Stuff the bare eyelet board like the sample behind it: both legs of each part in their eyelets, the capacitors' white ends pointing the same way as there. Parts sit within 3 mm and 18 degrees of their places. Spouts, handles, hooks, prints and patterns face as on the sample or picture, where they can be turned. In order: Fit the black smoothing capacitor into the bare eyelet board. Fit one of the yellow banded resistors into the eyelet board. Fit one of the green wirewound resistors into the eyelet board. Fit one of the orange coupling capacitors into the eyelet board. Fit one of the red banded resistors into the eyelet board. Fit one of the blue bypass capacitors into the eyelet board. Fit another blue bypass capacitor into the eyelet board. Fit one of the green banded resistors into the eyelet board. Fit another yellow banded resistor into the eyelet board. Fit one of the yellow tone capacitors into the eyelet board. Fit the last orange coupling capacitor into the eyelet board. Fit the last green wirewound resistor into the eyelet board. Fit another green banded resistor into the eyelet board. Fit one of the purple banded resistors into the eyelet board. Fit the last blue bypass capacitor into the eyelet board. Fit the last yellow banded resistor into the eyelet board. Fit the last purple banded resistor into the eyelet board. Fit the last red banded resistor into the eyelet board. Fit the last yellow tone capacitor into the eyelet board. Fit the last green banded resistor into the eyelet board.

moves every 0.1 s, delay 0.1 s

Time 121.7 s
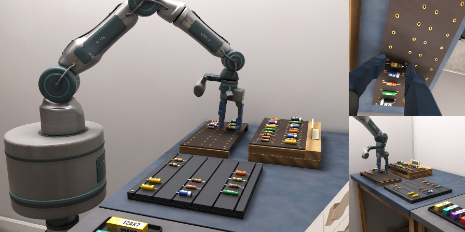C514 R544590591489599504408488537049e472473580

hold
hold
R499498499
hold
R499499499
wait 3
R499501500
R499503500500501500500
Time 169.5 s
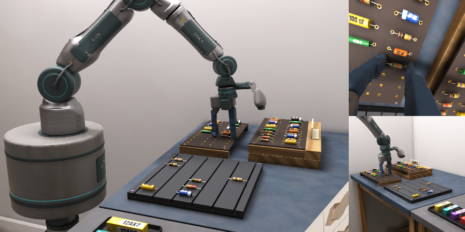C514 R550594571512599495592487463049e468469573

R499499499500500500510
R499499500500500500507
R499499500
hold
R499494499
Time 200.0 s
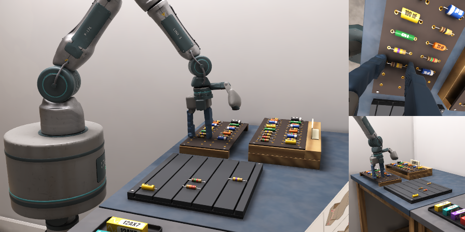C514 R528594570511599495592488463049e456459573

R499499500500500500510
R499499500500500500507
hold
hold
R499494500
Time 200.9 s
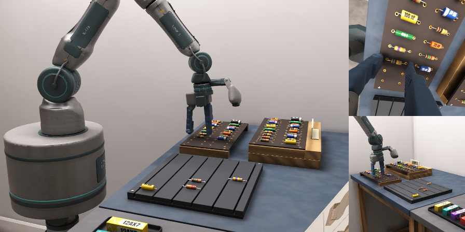C514 R528589569511599495592488463056e453457572

R509483455
R509488450
R509491449
R509493449
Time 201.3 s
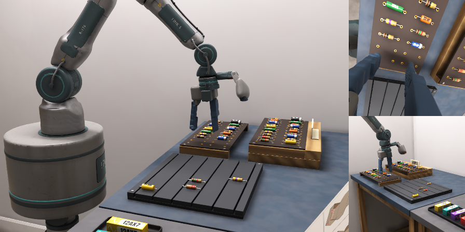C514 R532582548511599496592488463060e452457562

R509495449
R510497449499500499500
R510498449
R509499450
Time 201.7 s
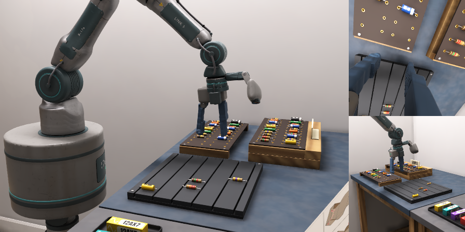C514 R537581526512599496592488464060e456461552

R509500450
R509501450
R509502449
R509504450
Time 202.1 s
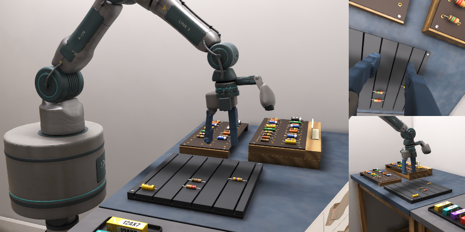C514 R541581504512599496592488464060e460468541

R510507450
R509510454
R507512460499500499500
R505513470
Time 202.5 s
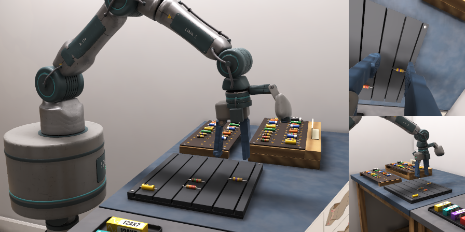C514 R545585483512599496592488464060e465479530

R503513483
R501509492
R500504499
hold
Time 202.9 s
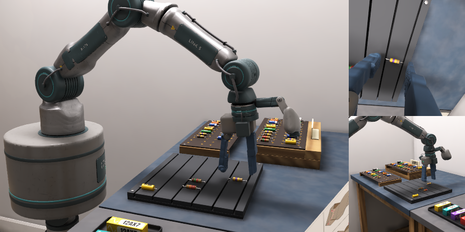C514 R546590477512599496592487464060e467483527

hold
R499498501
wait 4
R499498502
hold
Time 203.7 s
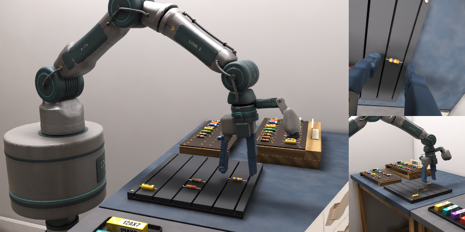C514 R547591477512599495592487464060e467483527

hold
hold
R498504501
R498510501
R498512501
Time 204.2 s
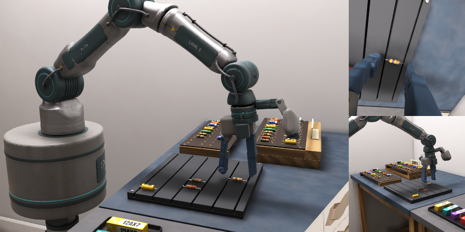C514 R546593477512599495592487464060e467484526

R499510501
R499506501
R499503501
hold
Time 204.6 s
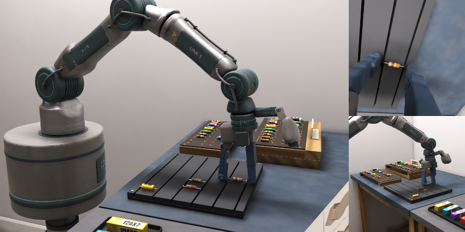C514 R546596477512599495592487464060e468485526

R499500501
hold
hold
R499500501500500499491
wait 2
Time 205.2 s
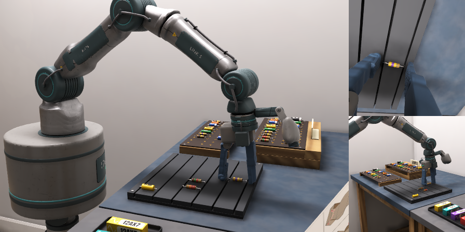C514 R546596477512599496592487464053e468486526

hold
R500500501
R499500501
R498500501499500499491
hold
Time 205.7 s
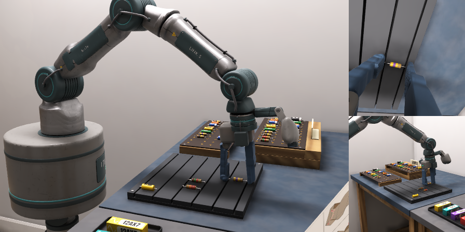C514 R545596477511599496592488464051e468486526

hold
hold
R500499501500500499493
R499498501
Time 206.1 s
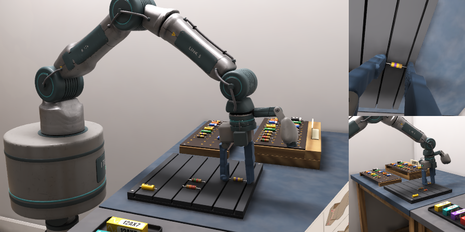C514 R545596477511599496592488464049e468485526

R498497501
R498494501499500499504
R498492502
R499490502
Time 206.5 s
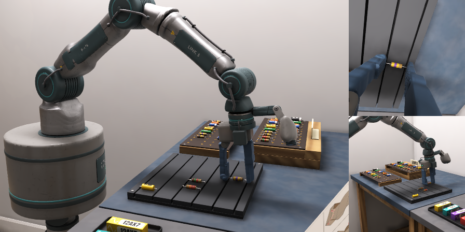C514 R545595477512599495592486464049e467483527

R499488501
R499486501
R499483505
R499480513
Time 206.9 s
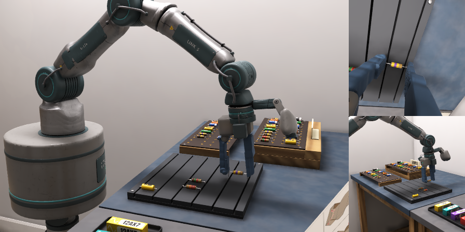C514 R545591477512599495592487464049e466482527

R498479524
R498481537
R498485546
R498489551501500501500
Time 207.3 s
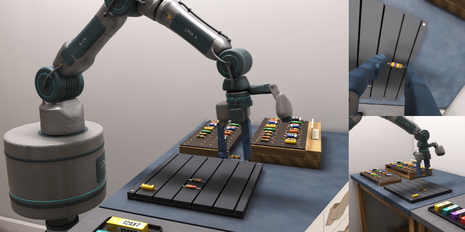C514 R545582492513599494592486464049e463473536

R498493552
R498495552
R498497552
R498498552
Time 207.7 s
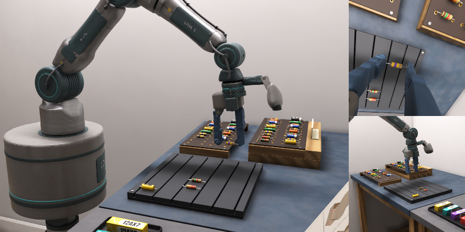C514 R545581513512599495592487463049e461466547

R497500552
R497501552
R498504552
R498506552
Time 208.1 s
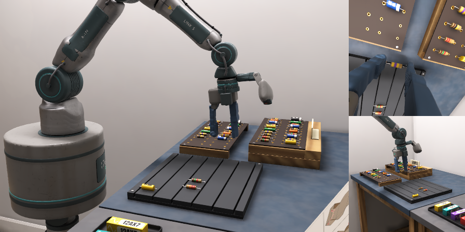C514 R544581533512599495592487463049e460464555

R498509548
R498512542
R499513531
R499513518
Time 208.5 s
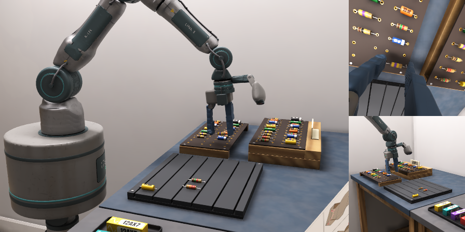C514 R544587553512599495592487464049e461463565

R499510508
hold
R499500501
hold
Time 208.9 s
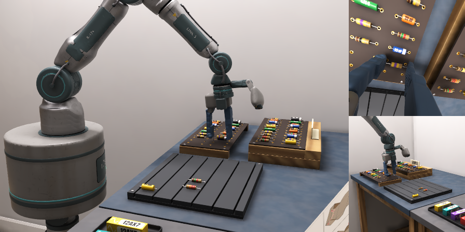C514 R544590555512599495592487463049e463465566

hold
hold
hold
R499499499
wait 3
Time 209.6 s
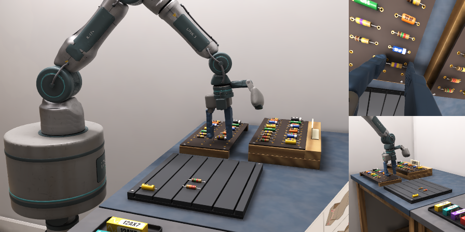C514 R544590555512599495592487464049e463465565

R498500500
R498502500500501500500
R498503500
R499504501
R499504501
